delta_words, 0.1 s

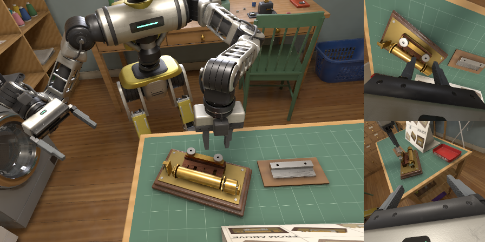R -328 436 404, 78 50 -38, -44 0 -90, 110. L 46 465 383, -3 100 -1, 100 3 6, 42. Base. Camera 1413, -7 70 71, 100 10 0

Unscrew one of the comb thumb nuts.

R right 0 tipaway 0 L left 4 down 6 near 8 cw 5 tipright 2 B500500500
